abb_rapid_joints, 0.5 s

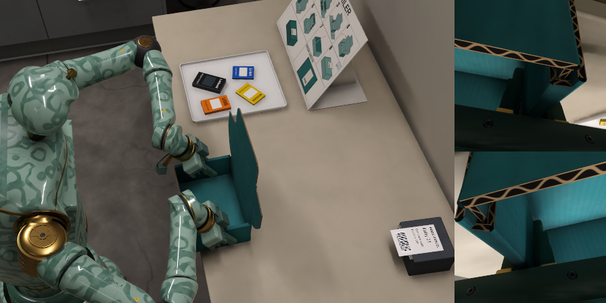R joints 91 45 -87 124 79 -100 110, 538 -163 34, 52 1 -85, -2 100 0, 10. L joints 101 26 -99 117 83 -103 129, 527 70 29, 53 1 -85, -2 100 0, 19. Torso joints 213. Base. Camera 387 -1004 1483, 11 61 -79, 98 -20 -2
T_ROB_R: MoveAbsJ [90.7,45.1,-86.6,123.7,78.7,-100.1,109.8], vmax, fine, tool0;
T_ROB_R: g_MoveTo 9.7;
T_ROB_L: MoveAbsJ [100.8,26.1,-98.9,117.4,82.9,-102.7,128.6], vmax, fine, tool0;
T_ROB_L: g_MoveTo 19.2;
Set_torso [213.1];
Set_base [0.0,0.0,0.0];

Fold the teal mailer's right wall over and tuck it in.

T_ROB_R: MoveAbsJ [87.9,44.9,-87.2,122.5,74.7,-97.9,108.9], vmax, fine, tool0;
T_ROB_R: g_MoveTo 6.4;
T_ROB_L: MoveAbsJ [100.6,26.0,-98.9,117.0,82.7,-102.5,128.2], vmax, fine, tool0;
Set_base [0.1,-0.1,0.0];
